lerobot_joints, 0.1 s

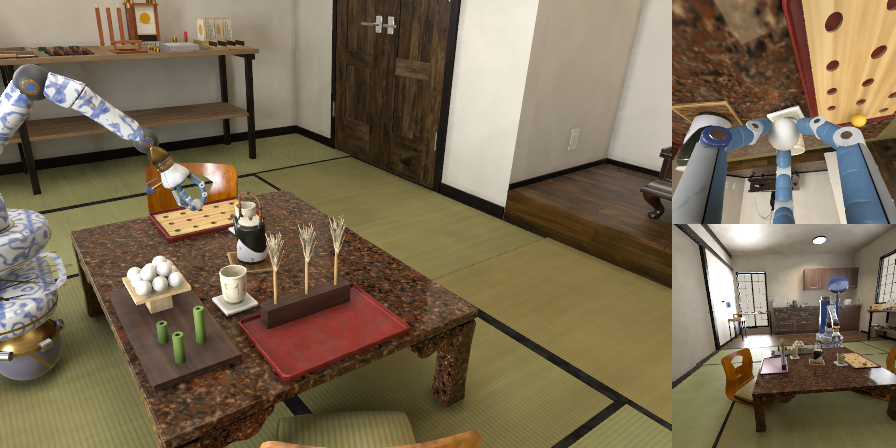R joints 25 35 12 97 -17 19 -44, 652 -167 461, 50 -12 -86, 67 68 29, 34, tips 0 -25 147, 21 12 147, -22 12 147. Torso joints 45. Base. Camera 161 -1752 1099, 50 76 -40, 84 -54 2
{"j1.pos": 25.2, "j2.pos": 34.9, "j3.pos": 12.1, "j4.pos": 96.9, "j5.pos": -16.9, "j6.pos": 18.7, "j7.pos": -44.0, "grip.pos": 24, "thumb_x.pos": 0.0, "thumb_y.pos": -25.0, "thumb_z.pos": 146.6, "index_x.pos": 21.1, "index_y.pos": 12.4, "index_z.pos": 146.5, "middle_x.pos": -21.9, "middle_y.pos": 12.4, "middle_z.pos": 146.6, "t1.pos": 45.0, "forward.pos": 0.0, "left.pos": 0.0, "turn_left.pos": 0.0}

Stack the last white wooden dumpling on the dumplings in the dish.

{"j1.pos": 30.5, "j2.pos": 31.6, "j3.pos": 12.9, "j4.pos": 99.3, "j5.pos": -14.9, "j6.pos": 22.1, "j7.pos": -45.5, "grip.pos": 13, "thumb_x.pos": 0.0, "thumb_y.pos": -21.4, "thumb_z.pos": 145.7, "index_x.pos": 15.9, "index_y.pos": 8.7, "index_z.pos": 144.4, "middle_x.pos": -17.2, "middle_y.pos": 9.9, "middle_z.pos": 144.8, "t1.pos": 45.0, "forward.pos": 0.0, "left.pos": 0.0, "turn_left.pos": 0.0}
